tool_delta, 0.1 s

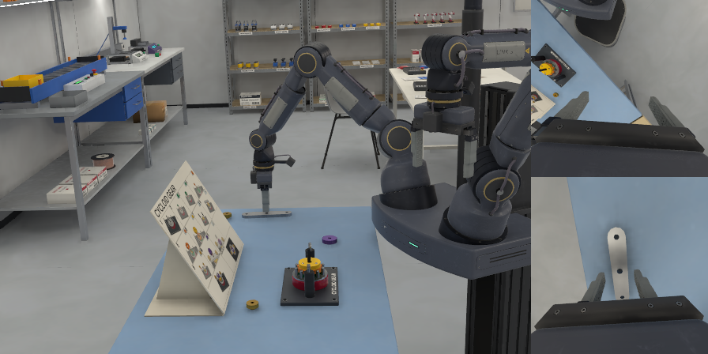R -35 736 2093, 0 100 0, -2 0 -100, 52. L 332 392 1300, 0 100 0, 65 0 -76, 110. Base. Camera 775, -1 29 96, 100 5 0

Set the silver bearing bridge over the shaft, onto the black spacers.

R500500502 L500500500
